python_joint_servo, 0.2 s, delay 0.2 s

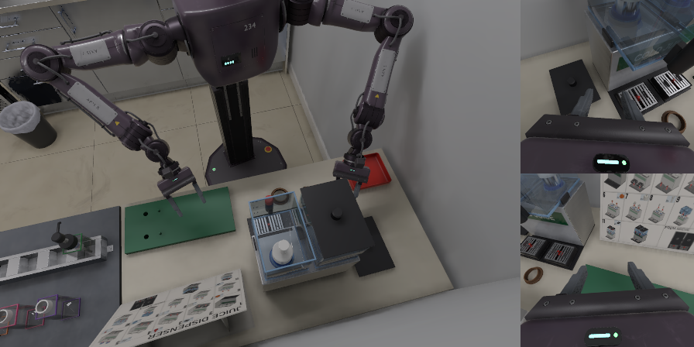R joints 56 99 -98 132 0 -25 -98, 440 -315 188, 74 14 -66, 18 -98 0, 74. L joints 82 57 -112 98 -13 -8 -97, 605 170 156, 59 -44 -67, -62 -78 -3, 52. Torso joints 798. Base. Camera 856 -222 1068, -44 16 -88, 39 92 -2
right.servo_j([0.983, 1.725, -1.709, 2.305, 0.000, -0.441, -1.714])
right.gripper.move(0.074)
left.servo_j([1.425, 0.987, -1.961, 1.705, -0.226, -0.139, -1.686])
left.gripper.move(0.052)
torso.move(0.798)
base.move(0.000, 0.000, 0.000)

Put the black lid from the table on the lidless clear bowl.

right.servo_j([0.979, 1.720, -1.714, 2.300, 0.009, -0.441, -1.718])
left.servo_j([1.290, 0.829, -1.937, 1.420, -0.090, -0.238, -1.528])
torso.move(0.800)
